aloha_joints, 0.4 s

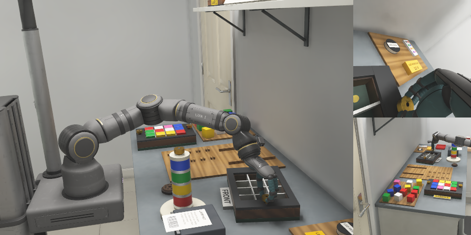R joints -25 75 -81 76 52 48 32, 578 -247 982, 1 -7 -100, 30 -95 8, 19, tips 12 21 105, 18 54 105, 3 53 105. Torso joints 594. Base. Camera 223 -1111 1493, 13 95 -28, 99 -16 -7
[-0.436, 1.307, -1.410, 1.327, 0.908, 0.842, 0.557, 0.24, 0.012, 0.021, 0.105, 0.018, 0.054, 0.105, 0.003, 0.053, 0.105, 0.594, 0.000, 0.000, 0.000]

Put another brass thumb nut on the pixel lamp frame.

[-0.398, 1.278, -1.384, 1.294, 0.917, 0.874, 0.523, 0.33, 0.011, 0.017, 0.105, 0.018, 0.057, 0.106, 0.003, 0.057, 0.106, 0.594, 0.000, 0.000, 0.000]
